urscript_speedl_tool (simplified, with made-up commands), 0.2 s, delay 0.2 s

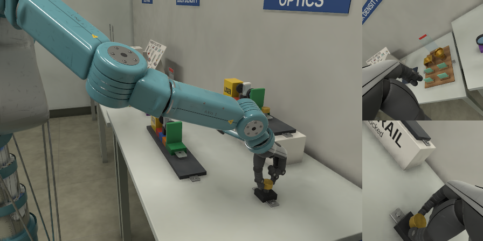R 222 422 670, 0 100 0, 85 0 53, 13, tips 15 27 124, 16 66 125, 6 44 73. L -452 205 1317, 0 100 0, -65 0 -76, 96, tips 15 12 123, 21 -106 124, 4 -106 125. Base. Camera 466, 0 36 93, 100 -1 0

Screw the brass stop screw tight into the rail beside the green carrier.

right: speedl(in_tool([0.001, 0.002, -0.014, 0.00, 0.00, 0.00]), a=5)
right: rq_move(255)
right: set_thumb([-0.001, 0.006, -0.001])
right: set_index([0.000, 0.000, 0.000])
right: set_middle([0.000, 0.000, -0.006])
left: speedl(in_tool([0.000, 0.000, 0.000, 0.00, 0.00, 0.00]), a=5)
left: rq_move(0)
left: set_thumb([0.000, 0.000, 0.000])
left: set_index([0.000, 0.000, 0.000])
left: set_middle([0.000, 0.000, 0.000])
set_base([0.000, 0.000, 0.00])
